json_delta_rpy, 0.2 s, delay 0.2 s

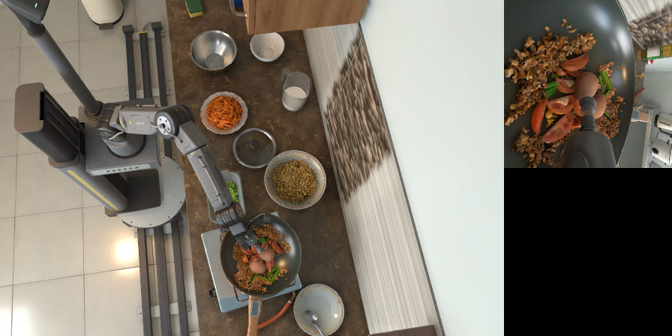R 527 -534 169, 45 -54 -71, 31 -65 69, 40. Base. Camera 445 -733 1662, 6 32 -95, 99 -15 2

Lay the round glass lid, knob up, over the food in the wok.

{"arm": {"position": {"x": -1.9, "y": 26.7, "z": 29.7}, "rotation": {"roll": -0.5, "pitch": -0.3, "yaw": 1.8}}}
